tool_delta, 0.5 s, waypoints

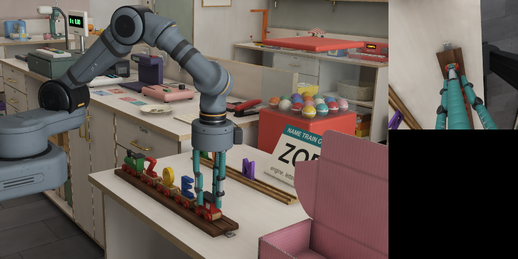R 46 503 1128, 0 100 1, -40 1 -92, 39. Base. Camera 572, 0 28 96, 100 -1 0

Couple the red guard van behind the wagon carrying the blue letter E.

R499500502499500500516
